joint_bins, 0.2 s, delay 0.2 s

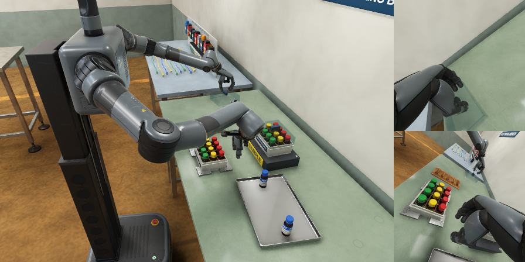R joints 47 61 -58 99 101 -54 -48, 550 -156 133, -1 1 -100, 13 99 1, 34, tips 17 22 124, 26 72 125, 6 72 125, -13 40 66. L joints 26 67 -40 80 52 -41 35, 635 484 109, 0 -2 -100, -98 -19 1, 36, tips 17 -21 123, 26 -73 124, 6 -73 125, -13 -40 67. Torso joints 806. Base. Camera 298 -980 797, 9 83 -56, 99 -11 -1

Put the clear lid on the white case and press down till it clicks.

128 128 128 127 128 128 127 89 128 128 128 128 128 128 128 128 128 128 128 128 133 124 127 116 130 129 126 96 128 128 128 128 128 128 128 128 128 128 128 128 128 128 128 128
